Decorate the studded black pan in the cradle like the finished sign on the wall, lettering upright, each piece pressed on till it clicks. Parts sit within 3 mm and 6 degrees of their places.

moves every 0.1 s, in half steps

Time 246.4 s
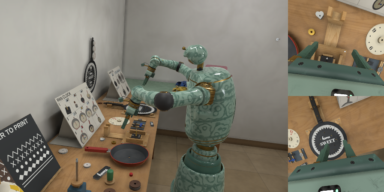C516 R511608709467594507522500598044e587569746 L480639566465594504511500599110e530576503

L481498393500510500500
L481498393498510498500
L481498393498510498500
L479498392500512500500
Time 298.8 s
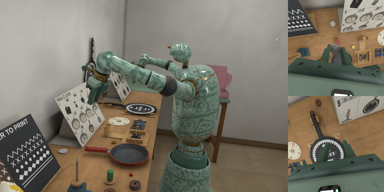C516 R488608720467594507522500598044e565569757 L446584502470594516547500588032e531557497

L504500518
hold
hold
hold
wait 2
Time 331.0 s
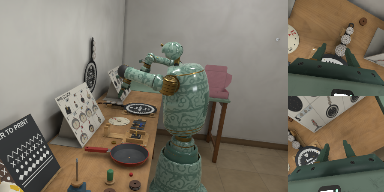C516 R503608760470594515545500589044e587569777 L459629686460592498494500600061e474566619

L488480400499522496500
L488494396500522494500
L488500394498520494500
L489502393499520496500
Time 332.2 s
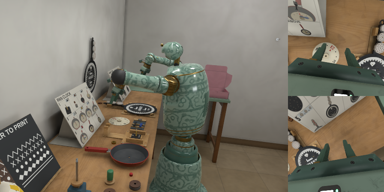C516 R503608759470594515545500589044e587569777 L453628638467594509528500596061e471564562

hold
hold
hold
hold
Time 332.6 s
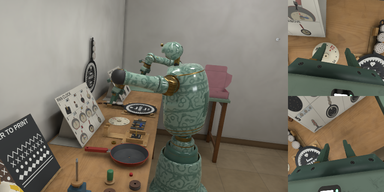C516 R503608759470594515545500589044e587569777 L453628638467594509528500596061e471564562

hold
hold
hold
hold
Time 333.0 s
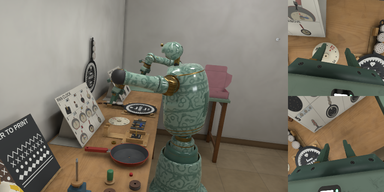C516 R503608759470594515545500589044e587569777 L453628639467594509528500596061e471564562

done
